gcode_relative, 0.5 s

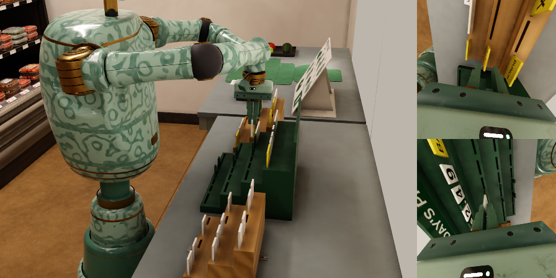R 445 63 229, -1 -1 -100, -100 0 1, 4. L 419 335 150, 0 0 -100, 100 0 0, 24. Base. Camera 610 -1361 778, -19 90 -39, 98 20 -1

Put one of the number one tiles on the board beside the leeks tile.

T1 G91 G1 X5.5 Y16.3 Z-51.2 A0.0 B0.0 C0.0 S0.0
T2 G91 G1 X-1.1 Y5.1 Z-11.6 A-0.3 B-0.1 C0.0 S23.9
